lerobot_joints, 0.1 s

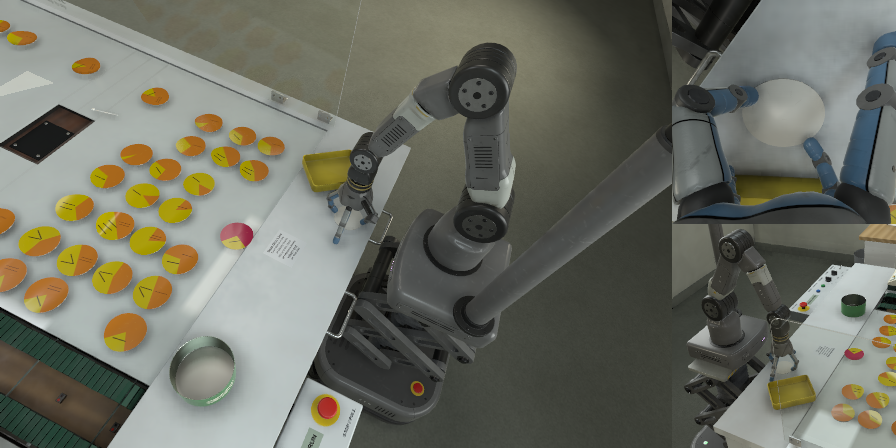R joints 1 20 137 -1 23 -1, 282 -7 9, -1 -1 -100, 100 1 -1, 62, tips 0 -38 118, 89 0 115, 0 38 118, -90 0 113. Torso joints 136. Camera 201 601 803, 10 -58 -81, -91 -39 17
{"j1.pos": 1.4, "j2.pos": 20.1, "j3.pos": 136.8, "j4.pos": -0.8, "j5.pos": 23.5, "j6.pos": -1.4, "grip.pos": 49, "thumb_x.pos": 0.0, "thumb_y.pos": -37.8, "thumb_z.pos": 118.3, "index_x.pos": 88.9, "index_y.pos": 0.0, "index_z.pos": 114.7, "middle_x.pos": 0.0, "middle_y.pos": 37.5, "middle_z.pos": 117.9, "ring_x.pos": -90.2, "ring_y.pos": 0.0, "ring_z.pos": 113.2, "t1.pos": 135.9}

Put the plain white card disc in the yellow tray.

{"j1.pos": 1.4, "j2.pos": 18.1, "j3.pos": 136.7, "j4.pos": -0.7, "j5.pos": 25.6, "j6.pos": -1.5, "grip.pos": 37, "thumb_x.pos": 0.0, "thumb_y.pos": -27.7, "thumb_z.pos": 115.6, "index_x.pos": 84.3, "index_y.pos": 0.0, "index_z.pos": 117.3, "middle_x.pos": 0.0, "middle_y.pos": 22.8, "middle_z.pos": 113.4, "ring_x.pos": -84.2, "ring_y.pos": 0.0, "ring_z.pos": 117.2, "t1.pos": 136.0}
